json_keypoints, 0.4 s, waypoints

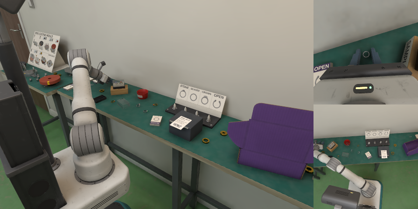R 527 604 815, 79 -5 -62, -6 -100 0, 32. Base. Camera -162 -683 1442, 56 67 -50, 76 -65 -3
{"arm": {"points": [432.7, 608.9, 889.3, 528.5, 629.3, 815.3, 525.5, 577.7, 815.2]}, "base": [0.0, 0.0, 0.000]}

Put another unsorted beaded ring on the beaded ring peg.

{"arm": {"points": [433.4, 609.1, 886.9, 528.5, 627.9, 812.1, 525.7, 579.3, 812.1]}}
